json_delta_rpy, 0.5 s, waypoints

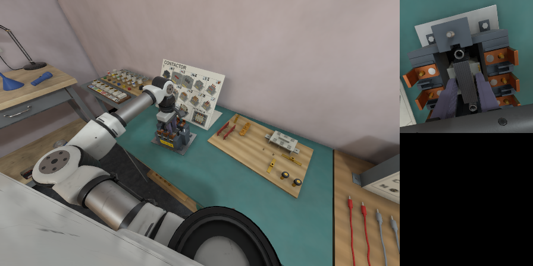R 642 316 79, 0 -1 -100, -100 10 0, 30. Base. Head 20 47. Camera 245 27 552, 64 23 -73, 34 -94 0

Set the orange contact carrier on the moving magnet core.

{"arm": {"position": {"x": -0.3, "y": -0.3, "z": 26.7}, "rotation": {"roll": -0.1, "pitch": 0.0, "yaw": 0.5}, "grip": 0.26}, "base": {"forward": 0.0, "left": 0.1, "turn_left": 0.0}}
